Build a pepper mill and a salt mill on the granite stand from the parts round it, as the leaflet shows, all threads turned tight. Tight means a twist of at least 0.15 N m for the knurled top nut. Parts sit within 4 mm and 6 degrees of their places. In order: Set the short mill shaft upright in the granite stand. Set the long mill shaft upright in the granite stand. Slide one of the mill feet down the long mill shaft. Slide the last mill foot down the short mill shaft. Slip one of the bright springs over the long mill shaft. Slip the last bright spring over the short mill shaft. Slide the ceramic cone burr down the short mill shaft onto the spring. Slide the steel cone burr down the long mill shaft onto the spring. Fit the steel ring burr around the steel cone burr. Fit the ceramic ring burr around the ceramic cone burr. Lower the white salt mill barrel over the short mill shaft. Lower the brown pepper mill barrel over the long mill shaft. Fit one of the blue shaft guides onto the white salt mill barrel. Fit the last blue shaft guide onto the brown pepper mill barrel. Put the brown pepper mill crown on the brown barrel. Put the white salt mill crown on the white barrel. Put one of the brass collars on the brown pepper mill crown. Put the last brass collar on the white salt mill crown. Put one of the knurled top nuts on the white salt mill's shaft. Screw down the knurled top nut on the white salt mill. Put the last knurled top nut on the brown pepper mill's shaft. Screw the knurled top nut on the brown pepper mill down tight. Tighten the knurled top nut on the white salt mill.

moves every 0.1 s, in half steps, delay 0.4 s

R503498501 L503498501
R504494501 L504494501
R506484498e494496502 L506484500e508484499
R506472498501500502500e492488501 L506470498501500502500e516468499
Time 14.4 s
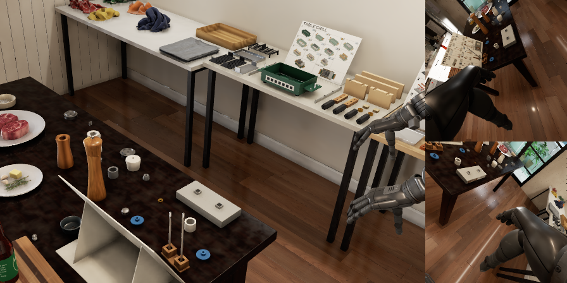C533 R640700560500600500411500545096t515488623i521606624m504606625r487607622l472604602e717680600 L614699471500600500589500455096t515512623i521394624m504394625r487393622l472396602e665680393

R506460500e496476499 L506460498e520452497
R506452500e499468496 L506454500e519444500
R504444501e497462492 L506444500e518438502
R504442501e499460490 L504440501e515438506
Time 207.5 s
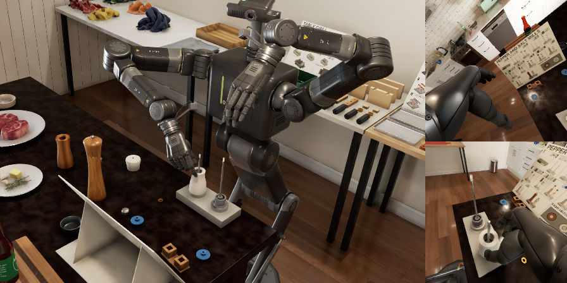C533 R496732573550587502505500400037t515511624i515583625m506544574r490541564l479540558e420669651 L526646512500600500568500573096t515512623i521394624m504394625r487393622l472396602e616618549

R392498548502518499500e509518605
R394496548502518499500e515518598
R393496546501518502500e520518588
R393498546501520502500e523520583
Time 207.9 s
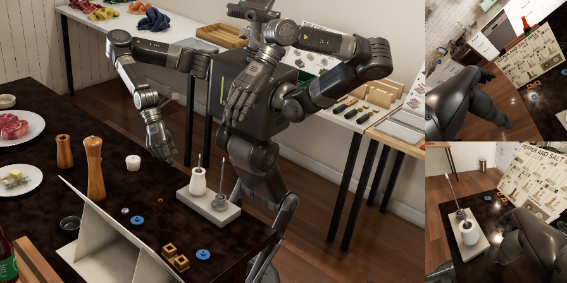C533 R473729582550586495491499400037t515511624i515583625m506544574r490541565l478539560e419667677 L525646513500600500568500573096t515512623i521394624m504394625r487393622l472396602e616618549

R394496548500522500500
R394496548500522500500
R396498547500520500500
R393498546503520501500
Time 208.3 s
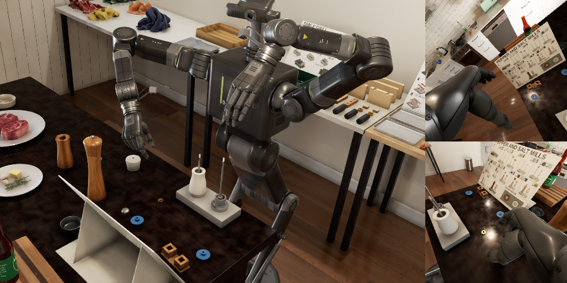C533 R451728591549587489478500402037t515511624i515583625m506544574r490541565l478539560e423671696 L525646513500600500568500573096t515512623i521394624m504394625r487393622l472396602e616618549

R393498546503522501500
R393496546501522502500
R395496545500522500500
R393496546500520500500
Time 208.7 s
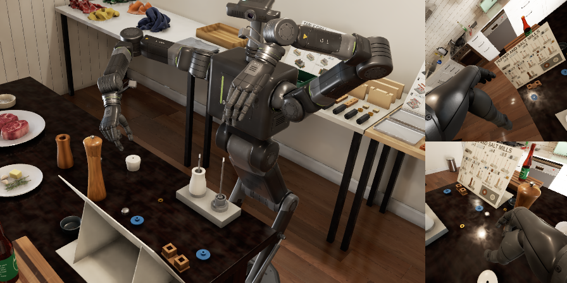C533 R432728599547586482465500406037t515511624i515583625m506544574r490541565l478539560e427674706 L525646513500600500568500573096t515512623i521394624m504394625r487393622l472396602e616618549

R393496546500518500500
R395496545501518502500e501496497
R394496543501518502500e497494492
R400496541501518502500e494494487
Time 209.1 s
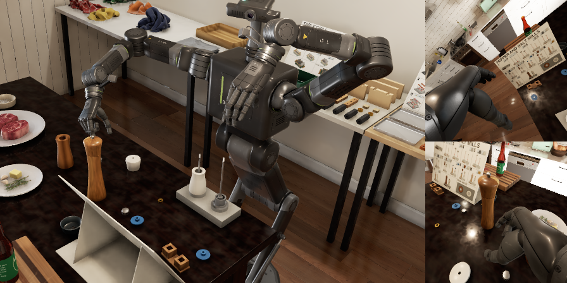C533 R407727610544586475450500413037t515511624i515583625m506544574r490541565l478539560e431677713 L525646513500600500568500573096t515512623i521394624m504394625r487393622l472396602e616618549

R411500537500518500500e490498484
R430502531500514500500
R450508522501510502500
R472516512503506501500
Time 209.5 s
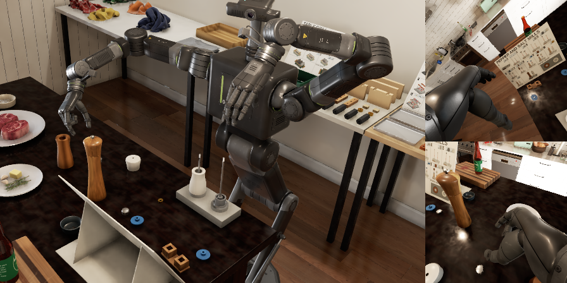C533 R388727618540587470441500419037t515511624i515583625m506544574r490541565l478539560e431676712 L525646513500600500568500573096t515512623i521394624m504394625r487393622l472396602e616618549

R489516504
R497510499
R501502497
hold
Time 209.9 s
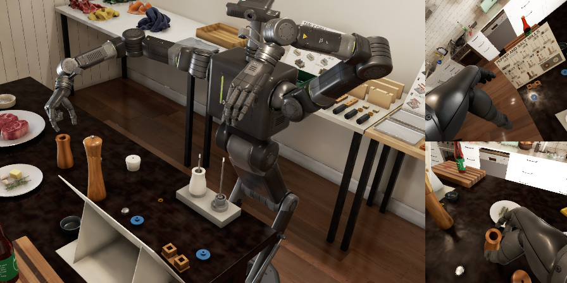C533 R374729624538587467434500425037t515511624i515583625m506544574r490541565l478539560e429676709 L525646513500600500568500573096t515512623i521394624m504394625r487393622l472396602e616618549

hold
hold
hold
hold
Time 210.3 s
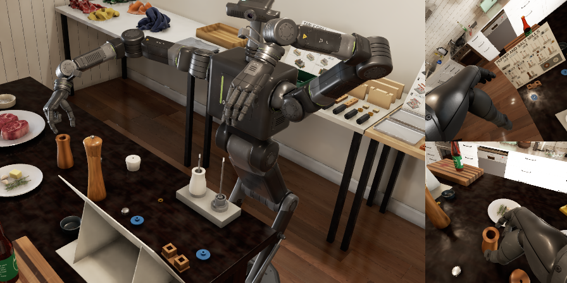C533 R374731624537587467434500425037t515511624i515583625m506544574r490541565l478539560e428676708 L525646513500600500568500573096t515512623i521394624m504394625r487393622l472396602e616618549

R503496497
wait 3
R499502492
R499506485
R496516476498500501500
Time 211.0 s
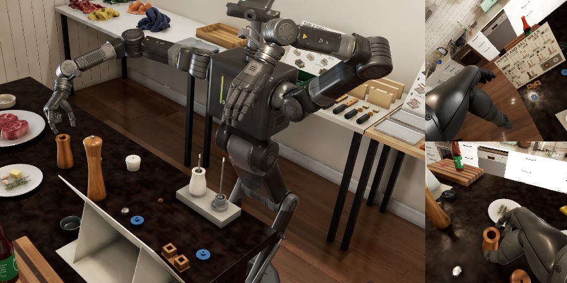C533 R374730623537587467433500425037t515511624i515583625m506544574r490541565l478539560e428676709 L525646513500600500568500573096t515512623i521394624m504394625r487393622l472396602e616618549

R495522472
R496528476
R498528488
R501530496
R502528499
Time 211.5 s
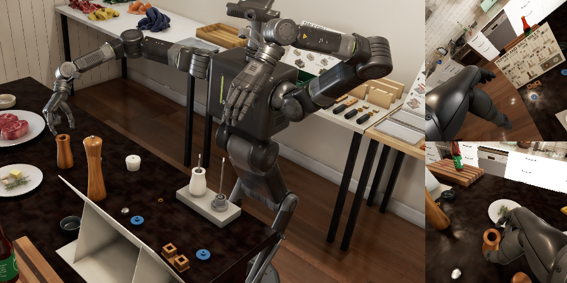C533 R373732621537587467433500425037t515511624i515583625m506544574r490541565l478539560e427676706 L525646513500600500568500573096t515512623i521394624m504394625r487393622l472396602e616618549

R503524501
R502516499
R502508499
hold
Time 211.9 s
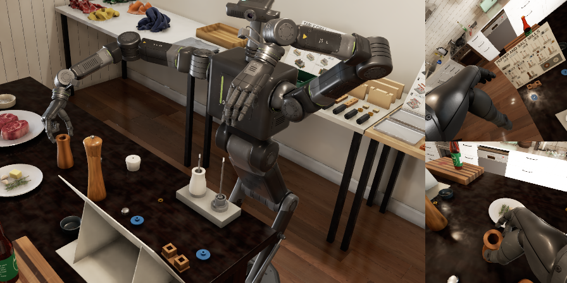C533 R373739618537586466434500425037t515511624i515583625m506544574r490541565l478539560e425678703 L525646513500600500568500573096t515512623i521394624m504394625r487393622l472396602e616618549

hold
Rt500503500i500497500
Rt500505500i500495500
Ri500495500
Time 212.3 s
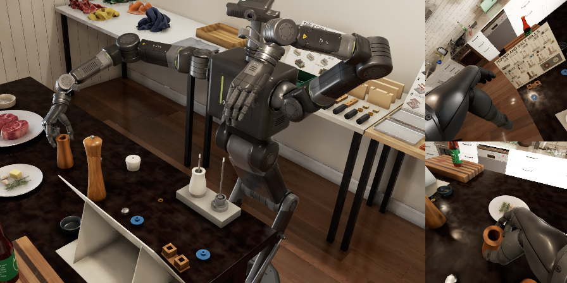C533 R373742618537587466433499425037t515511624i515583625m506544574r490541565l478539560e425679702 L525646513500600500568500573096t515512623i521394624m504394625r487393622l472396602e616618549

Rt500504500i500495500
Rt500504500i500495500
Rt500499500i500495500
Rt499500500i500499500
Rt500510499i501490498m500500499r500500499l501500499
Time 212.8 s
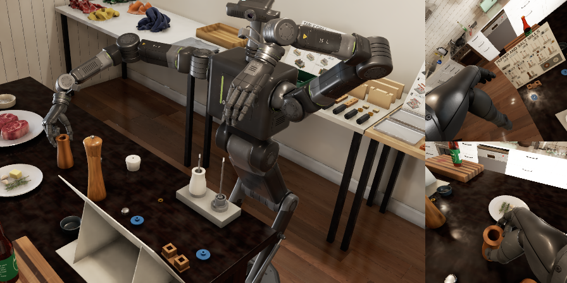C533 R373742618537587466433499425031t515515624i515578625m506544574r490541565l478539560e425679702 L525646513500600500568500573096t515512623i521394624m504394625r487393622l472396602e616618549

Rt501520496i502481495m500500497r500500497l501500497
Rt502526494i503475493m500500497
R501496497m500500497r500500497l501500497
R501488497t502526494i503474493m500500497r500500497l501501497
R505478496m500500497
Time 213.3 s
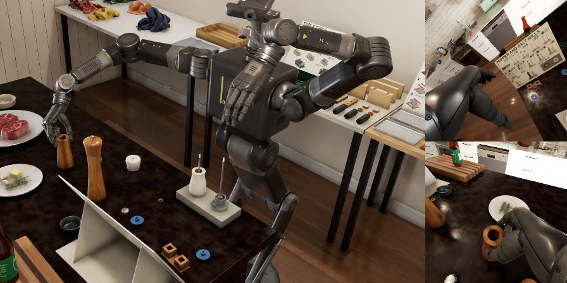C533 R373742618537587466433500425027t515517624i515574625m507544573r490541565l479539559e425679702 L525646513500600500568500573096t515512623i521394624m504394625r487393622l472396602e616618549

R518466492500498500500m500500497r500500497l500500498
R533458484500496500500i504475493m500500497l500500498
R553448475500494500500m500500497r500501497l500500498e509480520 Le500500500
R567442468500492500500e512480521
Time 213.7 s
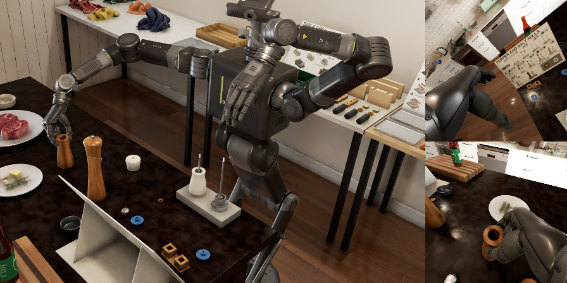C533 R373741618537587467433500425025t515518624i514573625m507544569r490541561l479539555e425679703 L525646513500600500568500573096t515512623i521394624m504394625r487393622l472396602e616618549

R580434464500490500500m500501498l500501499e511484519
R586434462500490500500e510486516
R587432459500490500500m500501498r499501499l500501499
R589430458499488498500
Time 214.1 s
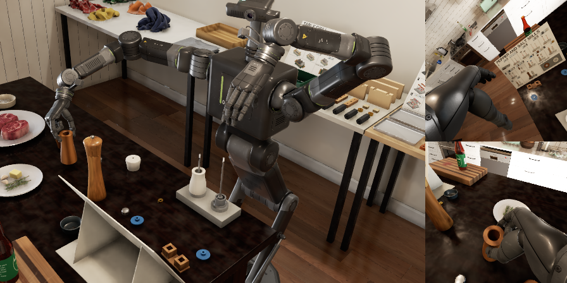C533 R378735615538587468435500424026t515517624i514573625m507544565r490541558l479540553e427676705 L525646513500600500568500573096t515512623i521394624m504394625r487393622l472396602e616618549

R587432459499488498500
R589434458500490500500
R591438458500490500500
R595442456500490500500
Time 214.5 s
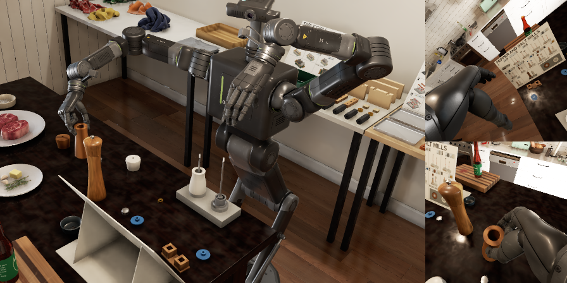C533 R397720607540587470441500419026t515517624i514573625m507545563r490542557l478541552e429673709 L525646513500600500568500573096t515512623i521394624m504394625r487393622l472396602e616618549

R593446457499490498500e491470475
R595448456499490498500
R596452454500488500500
R598458453500488500500
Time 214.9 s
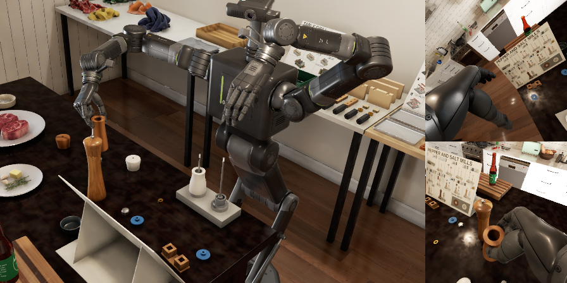C533 R415707599542587473447500415026t515517624i514573625m507545562r490542556l478541551e428670707 L525646513500600500568500573096t515512623i521394624m504394625r487393622l472396602e616618549

R600460453500488500500t501527493r500501499l500501500
R601462454500488500500e492452446
R601468454499488498500e495448438
R602470454499488498500e498446433
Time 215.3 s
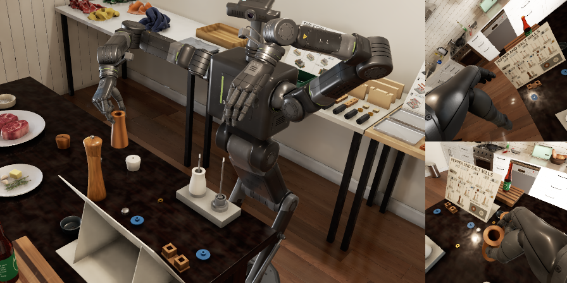C533 R435698590544587477454499411026t515517624i514573625m507545562r490542556l478541551e426663700 L525646513500600500568500573096t515512623i521394624m504394625r487393622l472396602e616618549

R602474454500488500500e500448428
R602474454500488500500e507446421
R602474452499490498500
R600474453499490498500
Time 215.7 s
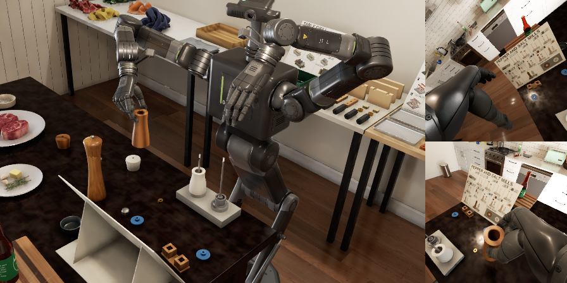C533 R453691582546587480460500408026t514518624i514573625m507545562r490543556l478542551e425655691 L525646513500600500568500573096t515512623i521394624m504394625r487393622l472396602e616618549

R601474454500490500500
R601474454498490501500e534446416
R597476458498490501500e539450419
R588478461500490500500e540458427
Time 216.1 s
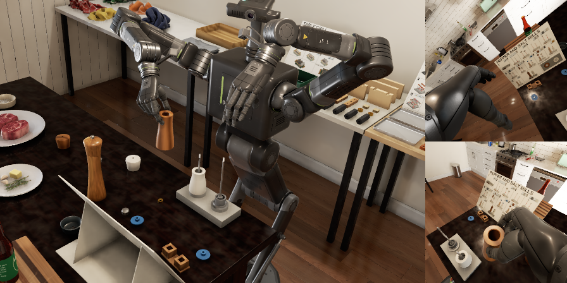C533 R476686571548587484468500405026t514518624i514573625m507545562r490543556l478542551e427642671 L525646513500600500568500573096t515512623i521394624m504394625r487393622l472396602e616618549

R574482468499492498500
R559486475499494498500
R536498488
R519506493
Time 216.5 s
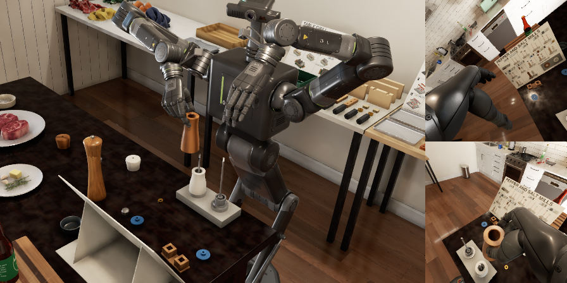C533 R497681562548587488476500403026t514518624i514573625m507545562r490543556l478542551e434632654 L526646512500600500568500573096t515512623i521394624m504394625r487393622l472396602e616618549

hold
hold
hold
hold
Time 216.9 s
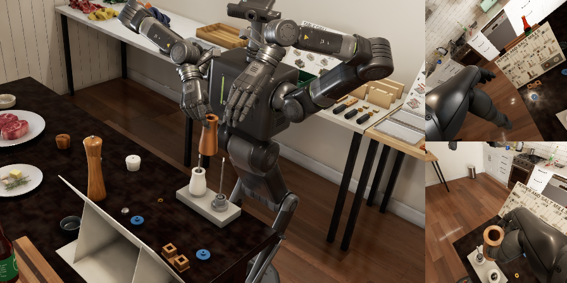C533 R508680557549587490479500402026t514518624i514573625m507545562r490543556l478542551e439629647 L526646512500600500568500573096t515512623i521394624m504394625r487393622l472396602e616618549

hold
R499498503498498501500
R501498502
R507498502500500500500
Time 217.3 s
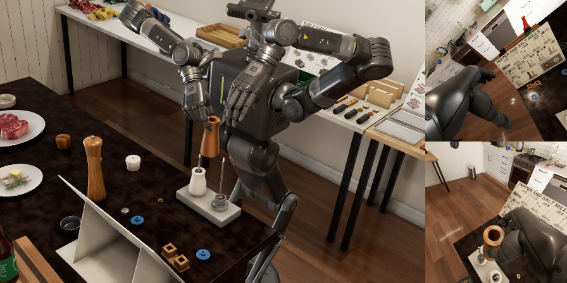C533 R508681557549587490479500402026t514518624i514573625m507545562r490543556l478542551e439629646 L526646512500600500568500573096t515512623i521394624m504394625r487393622l472396602e616618549

R516498499
R530500496
R542502494
R545508495e533478472
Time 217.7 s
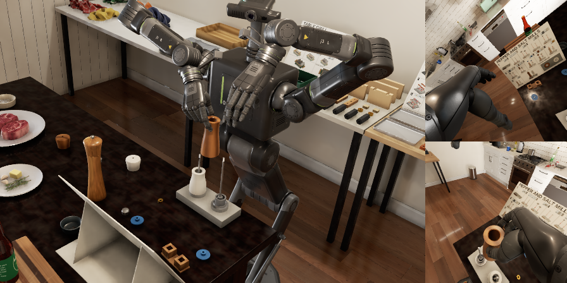C533 R508681557549587489480499402026t514518624i514573625m507545562r490543556l478542551e439629646 L526646512500600500568500573096t515512623i521394624m504394625r487393622l472396602e616618549

R540516494e531480472
R525534498e521492476
R507552502e507506478
R497570503e500516475
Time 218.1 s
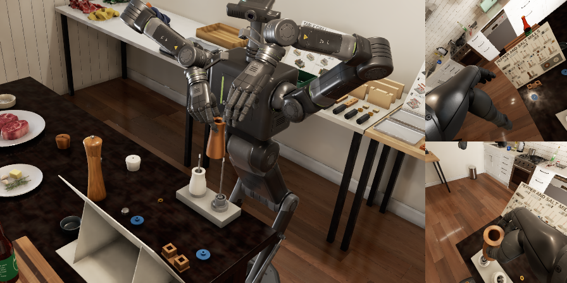C533 R515681555549587490479500402026t514518624i514573625m507545562r490543556l478542551e444626641 L526646512500600500568500573096t515512623i521394624m504394625r487393622l472396602e616618549

R495584504
R496588501
R498590501
R500592500
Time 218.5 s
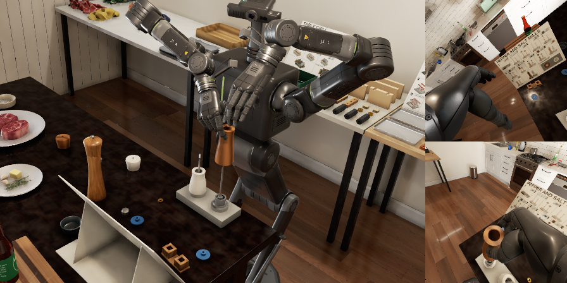C533 R520690555549587490479500402026t514518624i514573625m507545562r490543556l478542551e446626636 L526646512500600500568500573096t515512623i521394624m504394625r487393622l472396602e616618549

R499588503e477578457
R499574503e481566469
R499560503e489558474
R499544503e492546482
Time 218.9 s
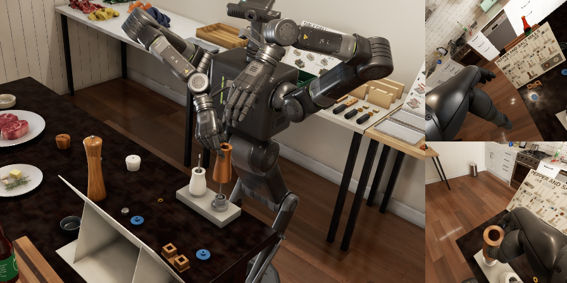C533 R519708554549587490480500402026t514518624i514573625m507545562r490543556l478542551e442638627 L526646512500600500568500573096t515512623i521394624m504394625r487393622l472396602e616618549

R499532503e495536487
R499526503e495528491
R499526503e497528491
R499522503e497522492
